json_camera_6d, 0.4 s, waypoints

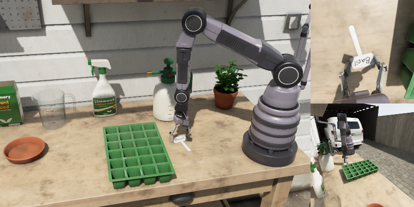R 101 139 1318, -2 88 48, -92 18 -35, 61. Camera 761, 2 -88 -48
{"arm": {"position": [0.101, 0.139, 1.318], "rotation": [0.395, 0.445, -0.804, -0.919, 0.175, -0.354], "gripper": 0.061}}

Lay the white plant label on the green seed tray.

{"arm": {"position": [0.102, 0.124, 1.309], "rotation": [0.394, 0.442, -0.806, -0.919, 0.182, -0.350], "gripper": 0.055}}
